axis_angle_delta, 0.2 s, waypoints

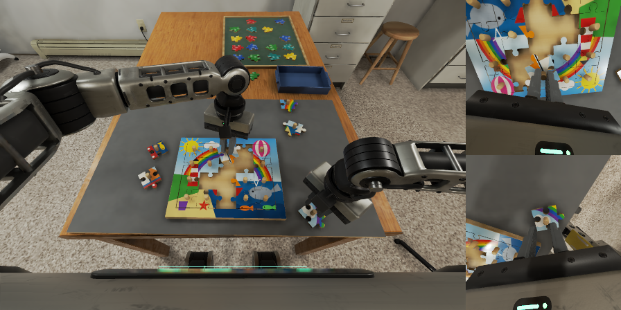R 251 -201 66, 0 0 -100, -82 -57 -1, 26. L 411 14 80, -15 5 -99, 32 95 0, 10. Base. Head 0 57. Camera 110 0 514, 54 0 -84, 0 -100 0

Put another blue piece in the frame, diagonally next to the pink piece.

right position: -0.3 -0.6 -0.4; rotation: -0.91 -0.14 0.38 0.1
left position: -1.7 0.1 -0.1; rotation: 0.00 0.00 -1.00 15.2; gripper: 0.0
base: 0.0 0.0 0.0
